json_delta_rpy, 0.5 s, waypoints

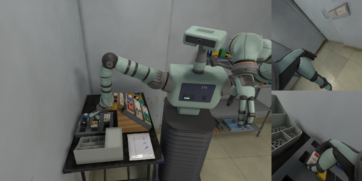R 148 -640 62, 17 3 -98, 23 -97 1, 39, tips 12 13 104, 17 65 105, 3 65 105. L 534 -6 502, 0 0 -100, -100 0 0, 81, tips 13 10 103, 18 -89 104, 3 -90 105. Base. Camera 956 -258 783, -88 -10 -47, -12 99 1

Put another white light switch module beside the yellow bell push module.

{"right": {"position": {"x": 0.0, "y": 0.0, "z": -6.0}, "rotation": {"roll": 0.4, "pitch": 0.2, "yaw": -0.4}, "grip": 0.31, "thumb": {"thumb_x": 2.2, "thumb_y": 24.6, "thumb_z": -6.0}, "index": {"index_x": -0.2, "index_y": -15.8, "index_z": -2.9}, "middle": {"middle_x": 0.2, "middle_y": -9.5, "middle_z": -2.6}}, "left": {"position": {"x": -0.4, "y": -0.5, "z": 0.5}, "rotation": {"roll": 0.2, "pitch": 0.0, "yaw": 0.0}}, "base": {"forward": 0.2, "left": -0.1, "turn_left": 0.0}}
